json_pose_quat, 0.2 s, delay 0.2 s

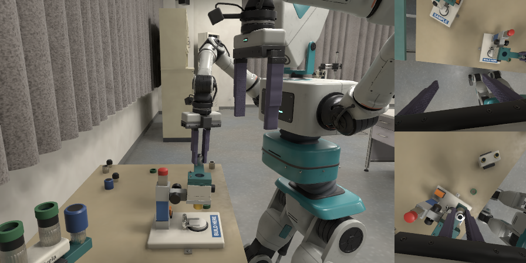R 415 -27 964, 5 -1 -100, -99 -16 -5, 25. L 400 331 1179, 0 0 -100, 0 -100 0, 128. Base. Camera 666 843 1284, -26 -94 -24, -96 27 0
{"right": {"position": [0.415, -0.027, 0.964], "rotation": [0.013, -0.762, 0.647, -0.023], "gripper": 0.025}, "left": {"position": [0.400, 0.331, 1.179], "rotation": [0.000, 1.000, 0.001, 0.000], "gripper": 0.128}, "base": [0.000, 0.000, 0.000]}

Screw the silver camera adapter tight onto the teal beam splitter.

{"right": {"rotation": [0.010, -0.875, 0.483, -0.023], "gripper": 0.040}}
